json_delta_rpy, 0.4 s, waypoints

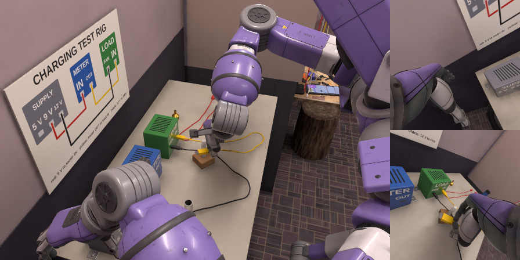R 442 -80 93, 0 0 -100, 43 -90 0, 0, tips 18 37 106, 20 52 108, 7 44 67, -10 42 59. L 571 335 193, 0 0 -100, -99 -17 0, 96, tips 15 12 123, 21 -106 124, 4 -106 125, -13 -107 122. Base. Camera 295 587 732, 22 -74 -64, -96 -28 0

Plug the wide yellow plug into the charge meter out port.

{"right": {"position": {"x": 29.9, "y": 40.1, "z": -30.0}, "rotation": {"roll": -0.2, "pitch": 0.0, "yaw": -16.9}, "thumb": {"thumb_x": 0.5, "thumb_y": 3.1, "thumb_z": -2.1}, "index": {"index_x": 0.1, "index_y": -3.5, "index_z": -2.1}, "middle": {"middle_x": 0.2, "middle_y": 0.0, "middle_z": 0.1}, "ring": {"ring_x": 0.0, "ring_y": 0.0, "ring_z": -0.6}}, "left": {"position": {"x": 0.6, "y": 0.1, "z": -0.4}, "rotation": {"roll": -0.5, "pitch": -0.2, "yaw": 0.0}}, "base": {"forward": 0.3, "left": 0.0, "turn_left": 0.0}}
